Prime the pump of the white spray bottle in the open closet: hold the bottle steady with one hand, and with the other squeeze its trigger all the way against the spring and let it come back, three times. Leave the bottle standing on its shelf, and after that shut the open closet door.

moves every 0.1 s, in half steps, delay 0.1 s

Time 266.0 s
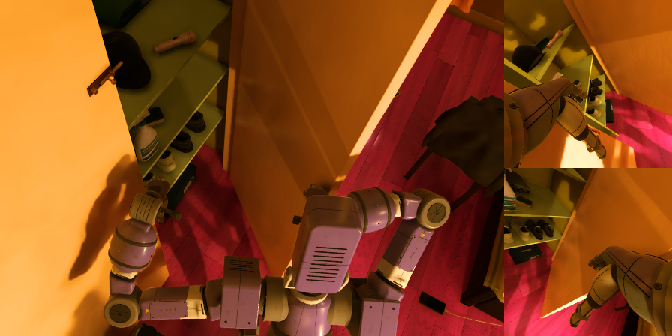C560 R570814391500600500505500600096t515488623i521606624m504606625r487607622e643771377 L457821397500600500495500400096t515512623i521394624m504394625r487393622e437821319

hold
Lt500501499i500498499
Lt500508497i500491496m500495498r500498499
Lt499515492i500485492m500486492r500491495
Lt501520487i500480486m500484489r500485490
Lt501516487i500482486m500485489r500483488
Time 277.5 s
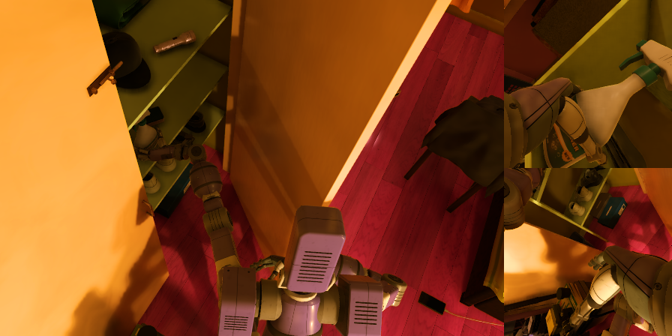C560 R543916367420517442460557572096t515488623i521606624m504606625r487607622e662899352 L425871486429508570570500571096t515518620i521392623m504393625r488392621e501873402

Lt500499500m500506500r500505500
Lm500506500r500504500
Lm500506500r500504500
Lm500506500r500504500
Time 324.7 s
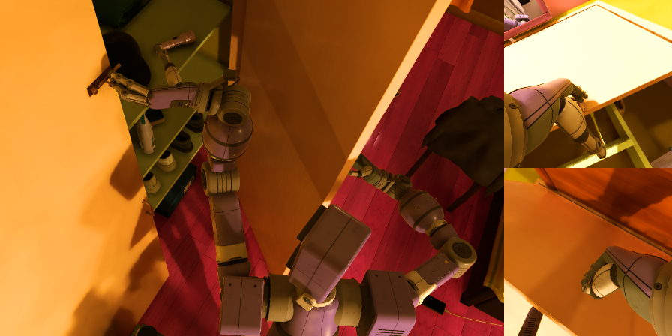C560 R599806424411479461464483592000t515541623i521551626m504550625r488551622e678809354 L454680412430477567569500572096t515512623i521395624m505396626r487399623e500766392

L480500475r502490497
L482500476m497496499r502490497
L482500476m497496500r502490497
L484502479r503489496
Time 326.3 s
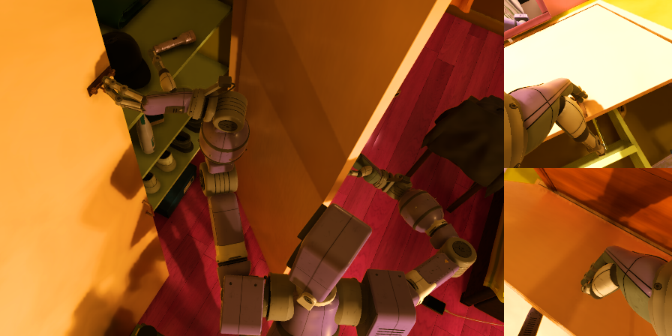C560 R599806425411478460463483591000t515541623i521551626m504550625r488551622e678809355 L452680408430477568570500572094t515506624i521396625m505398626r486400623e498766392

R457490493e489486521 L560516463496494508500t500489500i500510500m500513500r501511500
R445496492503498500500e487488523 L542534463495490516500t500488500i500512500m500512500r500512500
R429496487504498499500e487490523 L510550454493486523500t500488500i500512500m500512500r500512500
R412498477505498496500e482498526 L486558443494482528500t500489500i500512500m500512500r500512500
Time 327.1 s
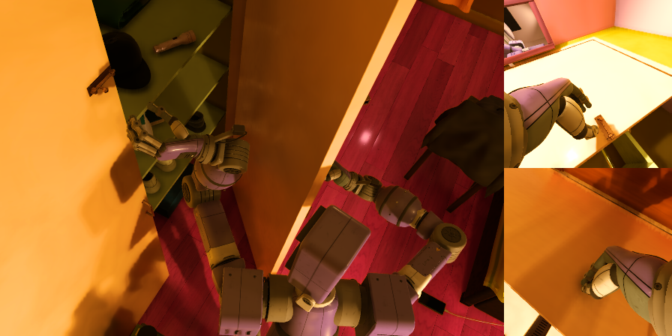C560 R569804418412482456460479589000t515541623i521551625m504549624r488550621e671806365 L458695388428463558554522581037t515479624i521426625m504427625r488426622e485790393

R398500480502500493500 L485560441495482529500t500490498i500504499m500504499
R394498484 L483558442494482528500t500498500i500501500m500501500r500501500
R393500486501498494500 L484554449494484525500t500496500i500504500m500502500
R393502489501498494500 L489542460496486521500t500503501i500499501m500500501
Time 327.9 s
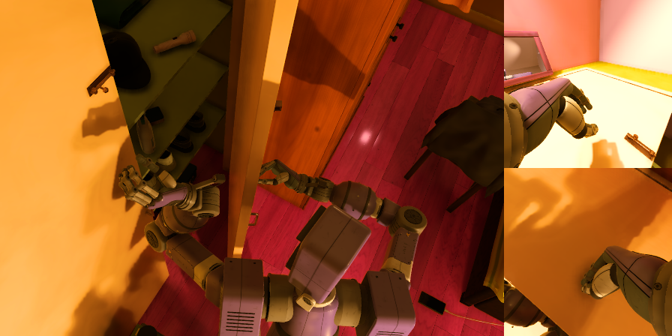C560 R524804412412491454456481588000t515541623i521551625m504549624r488550621e642816385 L454713369433444548527542587032t515476624i521429625m504430626r488429622e460819371

R396500510495502494500
R400498512495502494500 L498500501500500500500
R403500515495500494500
R412500517496500495500
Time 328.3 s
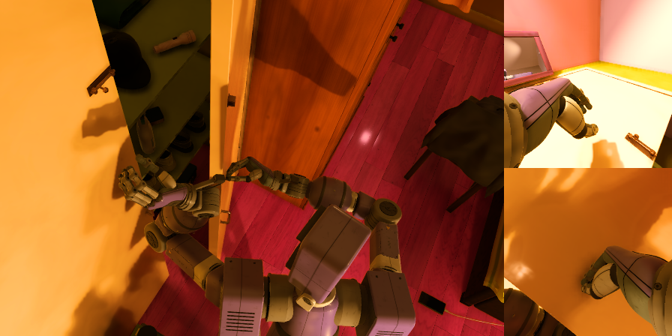C560 R506804414411492454456485588000t515541623i521551625m504549624r488551622e628817389 L454713370433444548527541587032t515477624i521429625m504430626r488429622e460819371

R421498518496502495500
R434500516495502496500
R442498517495502496500
R449500516496500495500
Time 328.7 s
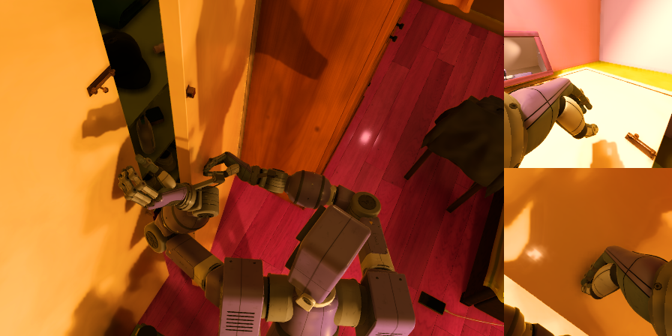C560 R489804417411493454455489589000t515541623i521551625m504549624r488551622e612813392 L454713370433444548527541587032t515477624i521429625m504430626r488429622e460819371

R455498514496500495500
R461500512
R466500511496502498500
R478500507
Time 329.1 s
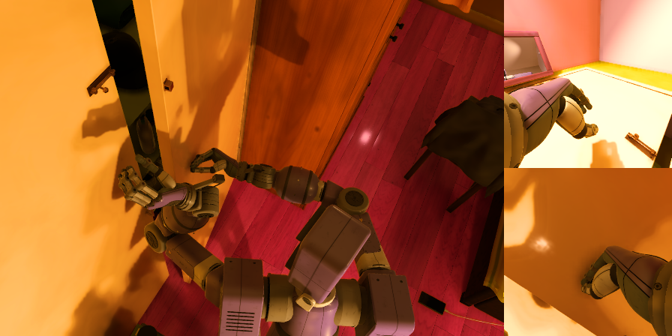C560 R479804421411495454455492589000t515541623i521551625m504549624r488551622e599807393 L454713370433444548527541587032t515477624i521429625m504430626r488429622e460819371

hold
hold
hold
hold
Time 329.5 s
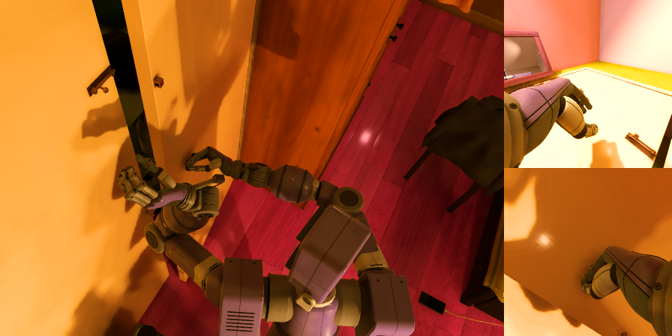C560 R477804421411494455455494589000t515541623i521551625m504549624r488551622e598807392 L454713370433444548527541587032t515477624i521429625m504430626r488429622e460819371

R522504498500504500500t500501500i500499500m500502501r500502500 L516502518500500497500t500495500i500504500m500505500r500505500
R548510496500508500500t500489502i501512502m500512502r499510501 L534504537i500505500m500506500
R579516494500512500500t500473502i502530502m500530502r499528502 L558504559501498494500t500495500i500505500m500506500r500506500
R595518492500516500500t500467501i500534501m500533501r500536500 L571506572502496493500t500496500i500505500m500506500r500506500
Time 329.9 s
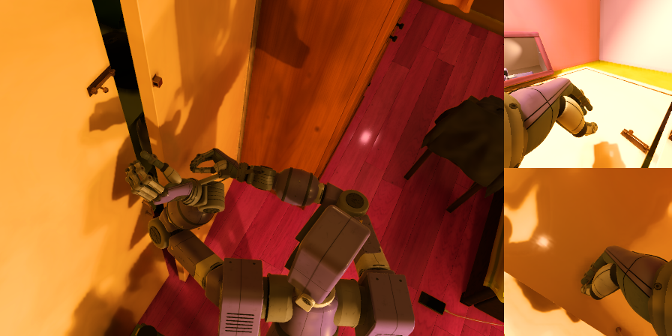C560 R483806421409495459459494591007t515535625i522558627m504557626r487558622e603811392 L458714374432445548528541587023t515472624i521433625m504434626r488433622e463819374

R605520489500518500500t500474499i499521498m500522499 L575506584504496492500t500496500i500505500m500506500r500506500
R605522489501518502500i499512497m500514498 L570506587504498495500t499496500i500505500m500506499r500506500
R607522488501518502500 L562504593502500496500t499496500i500505500m500506499r500506500
R605522489498518501500e574574435 L551502595502500496500t500496500i500505500m500506500r500506500e552488531
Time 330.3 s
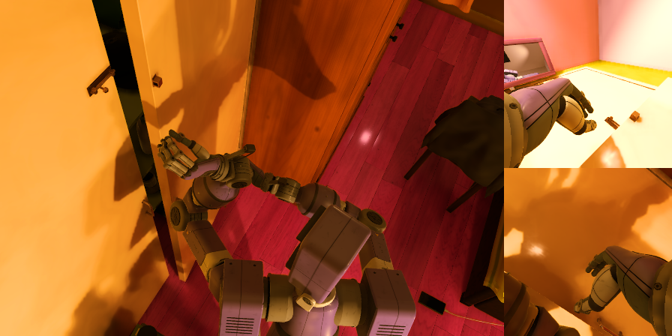C560 R506810419404495472473493596069t515504624i521588625m504589625r487590622e626834382 L474715394428447545528537589010t515467624i521440625m504443625r488441622e480817387

R605520489498518501500e572566429 L527502588t500495500i500505500r500506500
R604522490500516500500e566558426 L501502573t500495500i500506500m500505500r500506500
R598520490501516502500e563544428 L472502549500500500500t500495500i500506500
R588518490501514502500e558530435 L456500529t500495500i500505500
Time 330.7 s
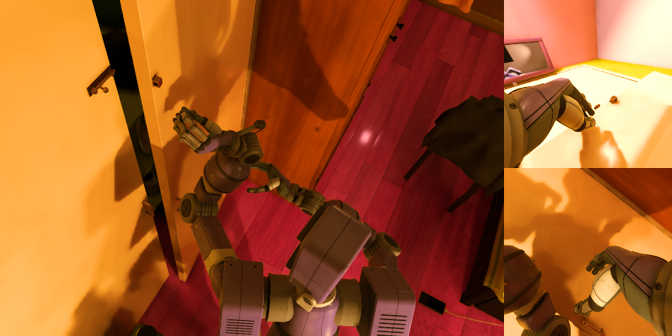C560 R526814418401495484484494599071t515504624i521590625m504590625r487590622e637844371 L477715408427448544528536589000t515462625i521446626m504448625r488448622e485815390

R569514492501512502500 L446500522t500497499i500503499
R546510494498508501500 L440502524t501488496i499508497m500504499
R522506498498504501500e510510480 L432502530t502478491i498513494m500506497
Re499506493 L429502529t502485495i499509497m500504498
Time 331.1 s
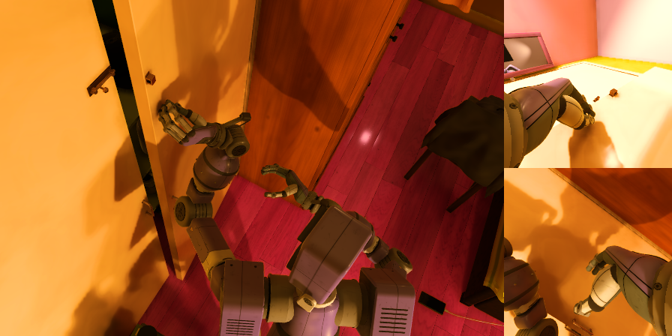C560 R539817417400495492492494600071t515504624i521590625m504590625r487590622e647850358 L464715414427448544528536589000t514457624i521449625m504451625r488450622e479815387

L437502526t501496499i500504499m500500499
L449500519t501500499i501503499m500499500
L462500517t501500499i500502499
L473500514t501497499i500503499m500501500
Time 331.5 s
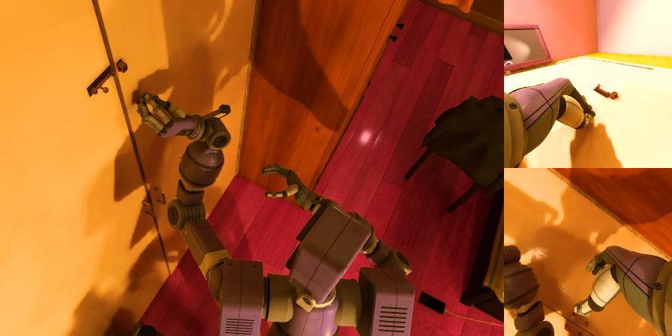C560 R539817417400494492492494599071t515504624i521590625m504590625r487590622e646850358 L454715418427448544528536589000t514458624i522449626m504450625r488450622e476814385

L479500512
L482500509
L486500508
hold
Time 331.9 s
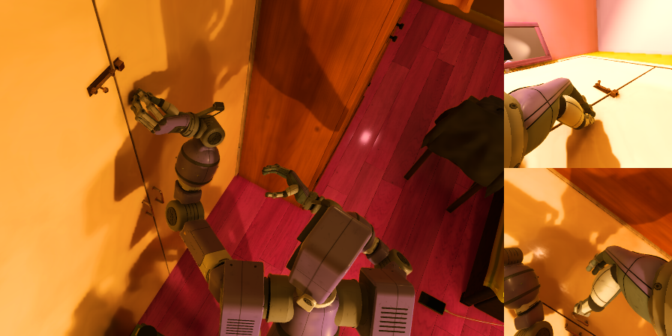C560 R539817416401494492492494599071t515504624i521590625m504590625r487590622e646850358 L451715419427448543527536589000t515458624i522449626m504450625r488451621e474814385

hold
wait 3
R495502504
R495502506
hold
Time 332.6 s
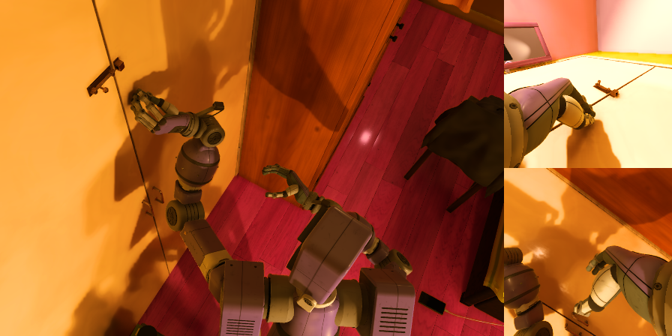C560 R539817416401494492492494599071t515504624i521590625m504590625r487590622e646850358 L451715419427448543527536589000t515458624i522449626m504450625r488451620e474813385

hold
hold
L507506499t500499499i499500499m500499500r499496502
L527508489t500513502i500489502m500489502r499488503e503508500
L554508471t501527502i502468502m499470502r499472502e510512503
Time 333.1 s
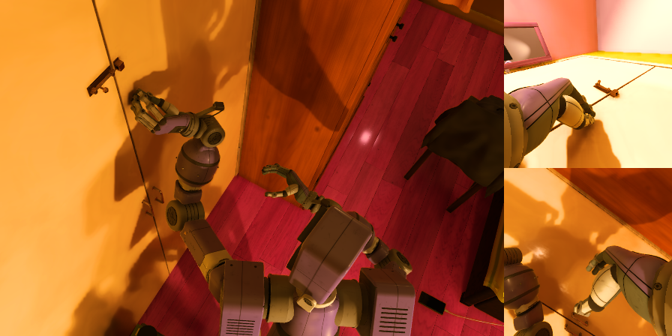C560 R539817417401494492492494599071t515504624i521590625m504590625r487590622e646850359 L451716419426448544528536589000t514458624i522449626m504450625r488450621e475814385

L577508456t501534500i500467500m500461500r499463499e521516507
L590512450t500528498i498479498m501472498r501472498e529516511
R500502500 L587514455t500516499i498487498m501486498
L581514458r501495499
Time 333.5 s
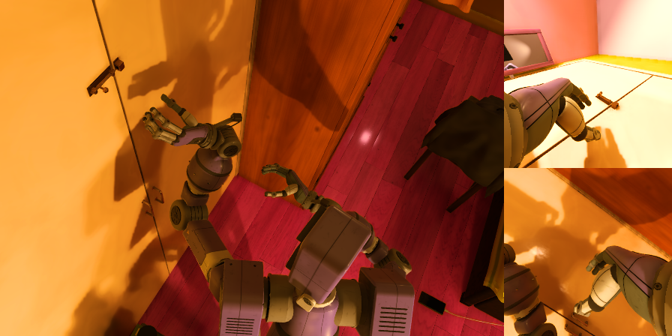C560 R539817417401494492492494599071t515504624i521590625m504590625r487590622e646850359 L465718412427448544528536589062t515491625i522416627m504412626r487413622e478817386

L572510459t500502500i500495499
L557508469
L537506479
L518504491
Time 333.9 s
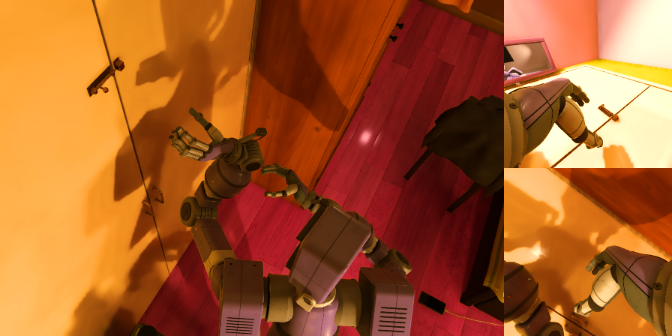C560 R539817417401494492492494599071t515504624i521590625m504590625r487590622e646850359 L481720403427448544528536589074t515498625i521409625m504409625r488408621e486819389

L505500496
hold
hold
hold
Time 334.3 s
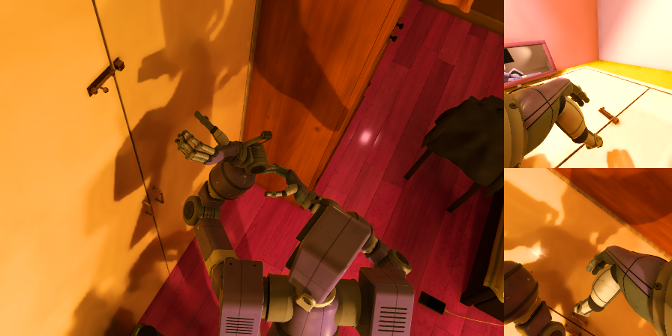C560 R539817417401494492492494599071t515504624i521590625m504590625r487590622e646850359 L482720402427448544528536589074t515498624i521408625m504409625r488408621e487819390

hold
hold
hold
hold
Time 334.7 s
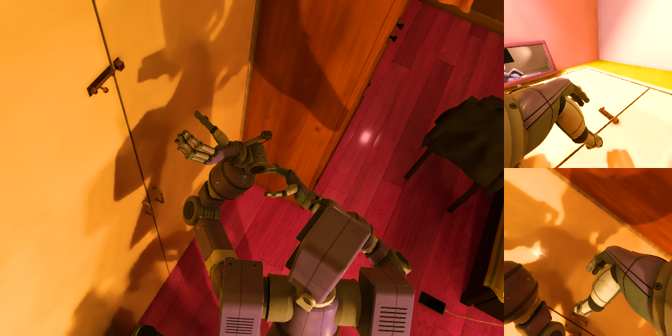C560 R539817417401494492492494599071t515504624i521590625m504590625r487590622e646850359 L482720402427448544528536589074t515498624i521408625m504409625r488408621e487819390

hold
hold
hold
hold
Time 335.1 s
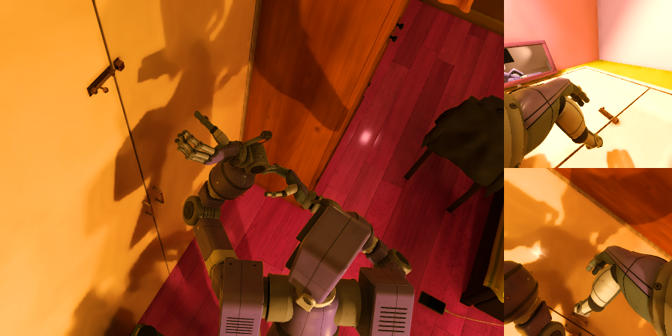C560 R539817417401494492492494599071t515504624i521590625m504590625r487590622e646850359 L482720402427448544528536589074t515498624i521408625m504409625r488408621e487819390

done
